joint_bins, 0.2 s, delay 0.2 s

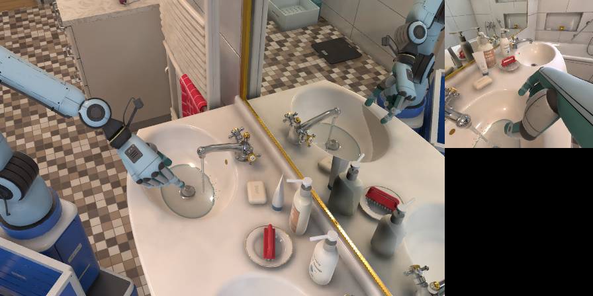R joints 76 -10 -2 135 128 -16 -68, 363 -512 954, 44 -37 -82, -64 -77 0, 46, tips 18 12 148, 18 100 149, 7 52 88, -12 48 78, -26 47 71. Camera -301 -926 1822, 66 26 -71, 38 -93 0

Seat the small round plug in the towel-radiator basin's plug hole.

128 128 128 128 129 128 127 102 128 128 128 128 128 128 128 128 128 128 128 128 128 128 128
